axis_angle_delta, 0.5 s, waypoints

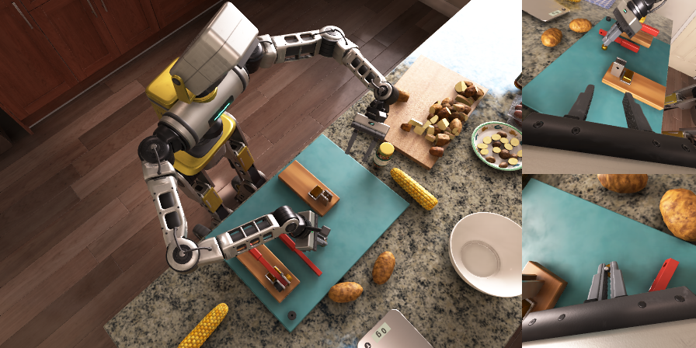R 552 -98 51, 51 29 -81, 48 -88 -1, 7. L 501 177 146, 7 -82 -56, -100 -9 1, 48. Base. Camera 615 -450 1191, -28 34 -90, 82 57 -4

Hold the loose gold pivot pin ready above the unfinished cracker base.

right position: -5.8 5.4 7.7; rotation: 0.62 -0.52 0.58 26.5; gripper: 0.0
left position: -2.9 -5.1 2.2; rotation: -0.67 0.12 -0.73 35.1
base: 0.0 0.0 0.0
